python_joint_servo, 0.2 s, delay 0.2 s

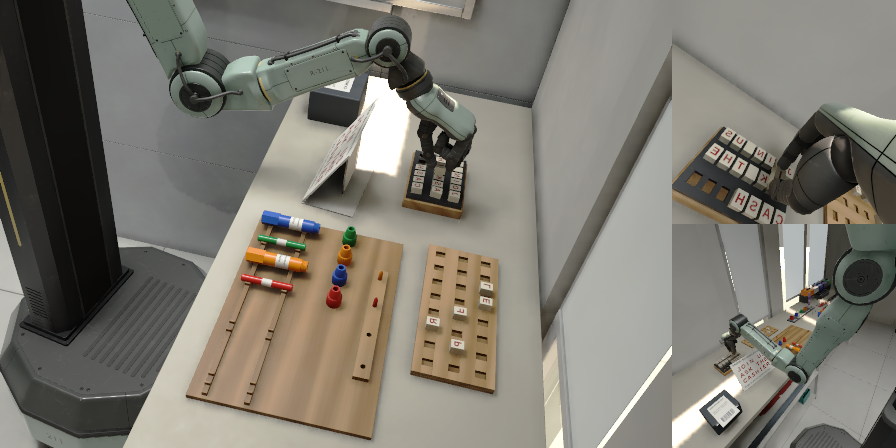R joints -15 17 102 -6 -80 8, 666 160 85, 5 1 -100, 99 11 5, 5, tips 19 40 148, 21 74 150, 8 54 76, -13 51 68. Torso joints 638. Base. Camera 767 -869 805, -20 72 -67, 93 36 11
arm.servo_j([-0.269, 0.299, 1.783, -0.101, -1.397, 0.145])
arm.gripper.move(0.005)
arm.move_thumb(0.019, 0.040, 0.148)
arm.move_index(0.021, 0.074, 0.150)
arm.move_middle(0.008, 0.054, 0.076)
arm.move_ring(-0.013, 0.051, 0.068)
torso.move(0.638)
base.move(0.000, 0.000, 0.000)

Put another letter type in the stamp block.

arm.servo_j([-0.383, 0.236, 1.846, -0.174, -1.409, 0.246])
arm.gripper.move(0.000)
arm.move_thumb(0.021, 0.052, 0.145)
arm.move_index(0.023, 0.063, 0.146)
